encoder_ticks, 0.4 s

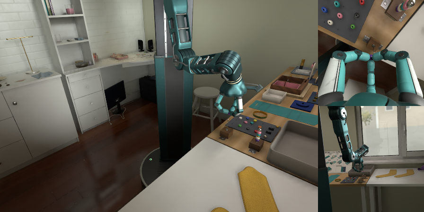R joints -31 9 96 42 -113 86, 326 226 104, 0 1 -100, 76 -65 0, 9, tips 0 -12 136, 11 6 137, -11 6 137. Torso joints 777. Base. Camera 1019 -12 501, -89 -7 -45, -6 100 -5
1697,2148,3146,2525,760,3028,9,0,-12,136,11,6,137,-11,6,137,777,0,0,2048

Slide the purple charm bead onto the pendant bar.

1709,2151,3114,2511,781,3003,0,0,-7,133,3,2,130,-3,2,131,777,0,0,2048
